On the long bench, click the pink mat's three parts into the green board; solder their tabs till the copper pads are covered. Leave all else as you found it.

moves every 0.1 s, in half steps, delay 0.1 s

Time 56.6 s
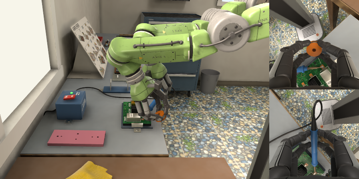C525 R530604452531595511582480447010t519487645i518513646m482513645r482487645e582534473 L525605413553585498439537430015t520514644i518484645m482485646r482516645e565531403

Lt497465477i502552458m502552453r502448455
Li502552458m502552453r502448455
Li502552458m502552453r502448455
Li502552458m502552453r502448455
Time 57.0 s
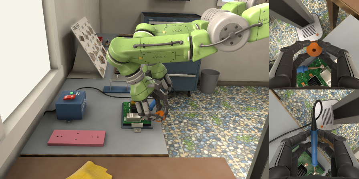C525 R530604452531595511582480447010t519487645i518513646m482513645r482487645e582534473 L525605413553585498439536430015t519515644i518484645m482484646r482516645e565531403

Li502552458m502552453r502448455
Rm500447452r500549459 Li502552458m502552453r502448455
Li502552458m502552453r502448455
Li502552458m502552453r502448455
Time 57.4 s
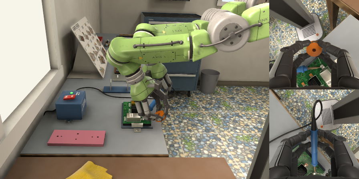C525 R530604452531595511582480447010t519487645i518513646m482513645r482487645e582534473 L525605413553585498439536430015t519515644i518484645m482484646r482516645e565531403

Li502552458m502552453r502448455
Li502552458m502552453r502448455
Li503552458m502552453r502448455
Li503552458m502552453r502448455
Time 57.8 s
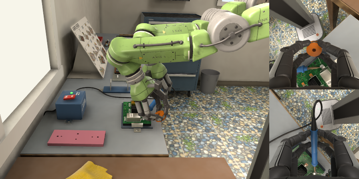C525 R530604452531595511582480447010t519487645i518513646m482513645r482487645e582534473 L525605413553585498439536430015t519515644i518484645m482484646r482516645e565531403

Li503552458m502552453r502448455
Li503552458m502552453r502448455
Li503552458m502552453r503448455
Li503552458m502552453r503448455
Li503552458m503552453r503448455
Li503552458m503552452r503448454
Li503552458m503552452r503448454
Li503552458m503552452r503448454
Li503552458m503552452r503448454
Li503552458m503552452r503448454
Li503552458m503552452r503448454
Li503552458m503552452r503448454
Li503552458m503552452r503448454
L506490502i503552458m503552452r503448454
R504498502i500447450r500549460 L508482512i503552458m503552452r503448454
R505486509e498500499 L505484536i503552458m503552452r503448454e494486510
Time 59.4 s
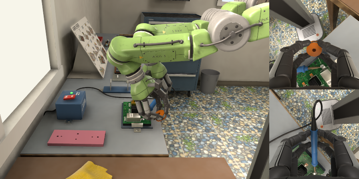C525 R530604452531595511582480447010t519487645i518513646m482513645r482487645e582534473 L525603413553585498439536430015t519515644i518484645m482485646r482516645e566530403

R505476519 L501494561i503552458m503552452r503448454e486492518
R503480545 L498500562i503552459m503552452r503448455
R499494566 L500502548i503552459m503552452r503448455
R496502561 L502502527i503552459m503552452r503448455
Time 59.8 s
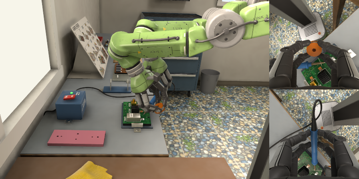C525 R531601459531594512582480447010t519487645i518513646m482513646r482487645e584533475 L525602424553585497439536430015t519515644i518484645m482485646r482516645e564529406

R498504542 Li503552459m503552452r503448455
R499510519 Li503552459m503552452r503448455
R499516502 L501500498t497465478i504552459m503552452r503448454
L498506499i504552459m503552452r503448454
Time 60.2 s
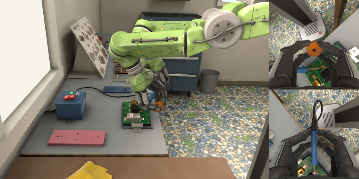C525 R530603466531594512582480447010t519487645i518513646m482513646r482487645e584534479 L525603426553585498439537430015t519515644i518484645m482485646r482516645e564530407

R501502498 L497512503i504552459m503552452r503448454
L498510504i504552459m503552452r503448454
Li504552459m503552452r503448454
Li504552459m503552452r503448455
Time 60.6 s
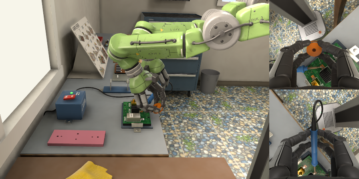C525 R529604466531595511582480447010t519487645i518513646m482513645r482487645e584535479 L524605427553585498439537430015t519515644i518484645m482484646r482516645e562531408

Li504552459m503552452r503448455
Li504552459m503552452r503448454
Li504552459m503552452r504448454
Li504552459m503552451r504448454
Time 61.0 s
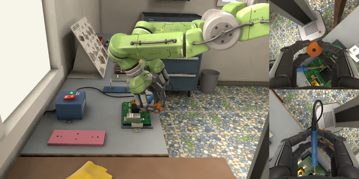C525 R530604466531595511582480447010t519487645i518513646m482513645r482487645e584535479 L524605427553585498439536430015t519515644i518484645m482484646r482516645e563531408

Li504552459m503552451r504448454
Li504552459m503552451r504448454
Li504552459m503552451r504448454
Li504552459m504552451r504448454
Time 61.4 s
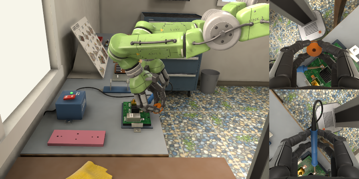C525 R530604466531595511582480447010t519487645i518513646m482513645r482487645e584535479 L524605427553585498439536430015t519515644i518484645m482484646r482516645e563531408

Li504552459m504552451r504448454
Li504552459m504552451r504448454
Li504552459m504552451r504448454
Li504552459m504552451r504448454
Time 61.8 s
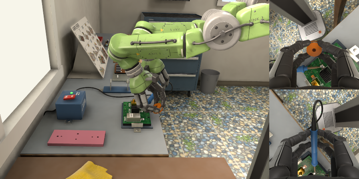C525 R530604466531595511582480447010t519487645i518513646m482513645r482487645e584535479 L524605427553585498439536430015t519515644i518484645m482484646r482516645e563531408

Li504552459m504552451r504448454
Li504552459m504552451r504448454
Rt500537474i500447449r500549461 Li504552459m504552451r504448454
Li504552459m504552451r504448454
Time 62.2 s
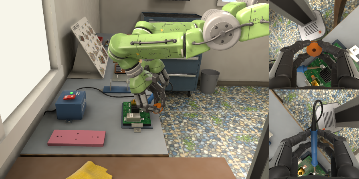C525 R530604466531595511582480447010t519487645i518513646m482513645r482487645e584535479 L524605427553585498439536430015t519515644i518484645m482484646r482516645e563531408

Li504552459m504552451r504448454
L504500500i504552459m504552451r504448454
L506490502i504552459m504552451r504448454
R504498502 L507482509i504552459m504552451r504448454
